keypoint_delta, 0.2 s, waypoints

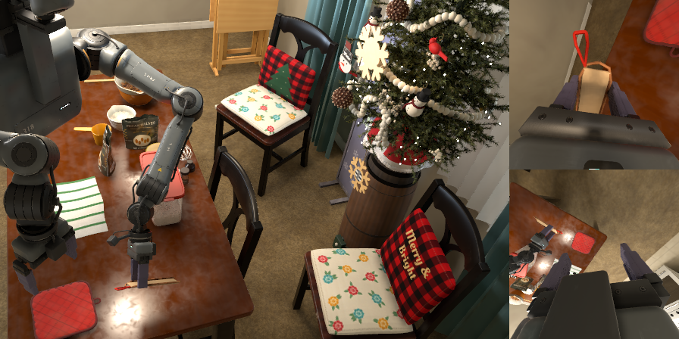R -322 872 582, 0 100 0, -50 0 -87, 94. L -209 1286 834, 5 75 -66, -44 61 66, 55. Base. Camera 1467, 7 68 73, 99 -11 0

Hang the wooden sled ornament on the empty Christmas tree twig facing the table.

R500500500 L519482486523468451529463490 B500500500
